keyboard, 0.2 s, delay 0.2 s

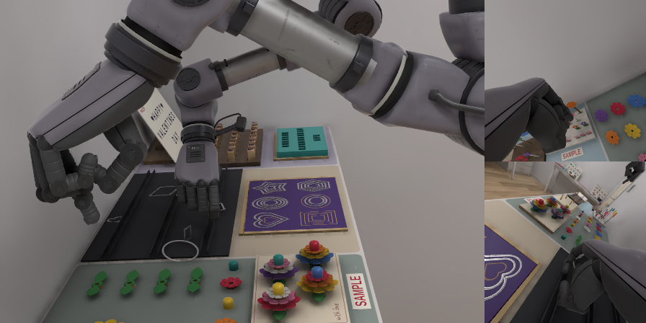R -88 472 1183, 0 100 0, 0 0 -100, 5, tips 15 32 109, 22 61 110, 5 44 74, -11 41 66, -27 37 60. L -148 217 575, 0 100 0, 99 0 12, 0, tips 21 -44 80, 20 -47 125, 5 -44 74, -11 -40 66, -27 -37 59. Base. Camera 500, -2 30 95, 100 7 0

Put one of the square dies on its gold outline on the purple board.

R> a2 r5 s1 e4 z3 thumb 0 -3 0 index 0 3 0
